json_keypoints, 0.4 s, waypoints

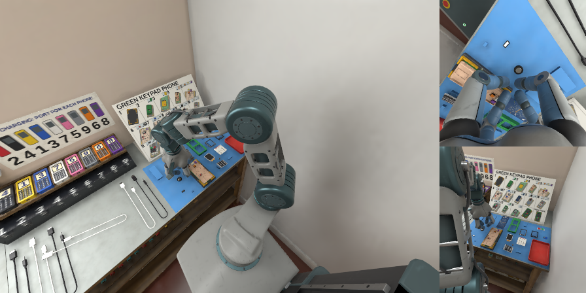R 425 37 54, 8 -4 -100, 98 16 7, 20, tips 0 -22 155, 18 0 154, 0 18 154, -18 0 154. Base. Camera 5 119 666, 54 -37 -76, -57 -82 0
{"arm": {"points": [415.7, 41.5, 173.6, 405.5, 33.6, 52.6, 445.0, 39.9, 55.5], "thumb": [0.0, -21.5, 155.0], "index": [17.5, 0.0, 154.0], "middle": [0.0, 17.7, 153.9], "ring": [-18.2, 0.0, 153.8]}, "base": [0.0, 0.0, 0.000]}

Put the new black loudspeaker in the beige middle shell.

{"arm": {"points": [423.9, 54.6, 157.0, 407.9, 44.5, 35.8, 457.5, 52.6, 39.1], "thumb": [0.0, -24.7, 157.1], "index": [25.5, 0.0, 157.6], "middle": [0.0, 24.6, 157.6], "ring": [-24.9, 0.0, 157.5]}, "base": [0.1, 0.0, 0.000]}
